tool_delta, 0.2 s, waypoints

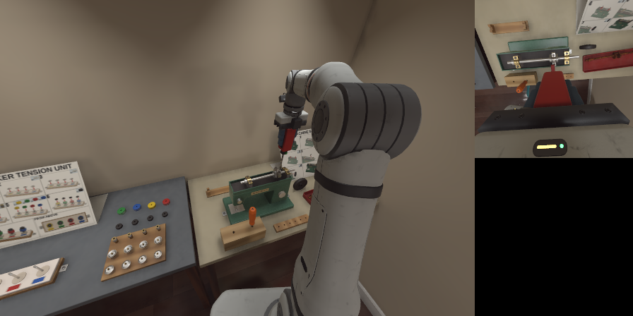R 197 365 576, 0 100 0, 95 0 32, 42. Base. Camera 767, 0 62 79, 100 0 0

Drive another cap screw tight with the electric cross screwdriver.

R500500500499500500488 B500500500
